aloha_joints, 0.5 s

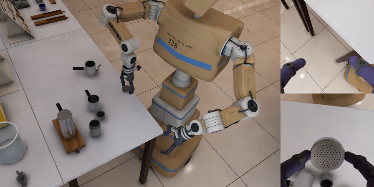R joints 102 18 -110 106 -71 6 101, 363 -160 907, 0 0 -100, 25 97 0, 53, tips 0 -35 146, 0 35 146. L joints 66 37 -54 72 -76 -5 147, 512 216 911, 22 -49 -84, -86 -51 7, 74, tips 0 46 146, 0 -45 147. Torso joints 517. Base. Camera 1123 476 1965, -55 -39 -74, -64 77 7
[1.152, 0.641, -0.951, 1.265, -1.324, -0.090, 2.562, 0.59, 0.000, 0.046, 0.146, 0.000, -0.045, 0.147, 1.783, 0.312, -1.926, 1.842, -1.241, 0.097, 1.770, 0.42, 0.000, -0.035, 0.146, 0.000, 0.035, 0.146, 0.517, 0.000, 0.000, 0.000]

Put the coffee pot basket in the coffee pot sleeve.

[1.236, 0.576, -1.048, 1.179, -1.339, -0.150, 2.541, 0.59, 0.000, 0.046, 0.146, 0.000, -0.045, 0.147, 1.781, 0.313, -1.927, 1.841, -1.240, 0.096, 1.769, 0.30, 0.000, -0.016, 0.142, 0.000, 0.007, 0.139, 0.517, 0.000, 0.000, 0.000]
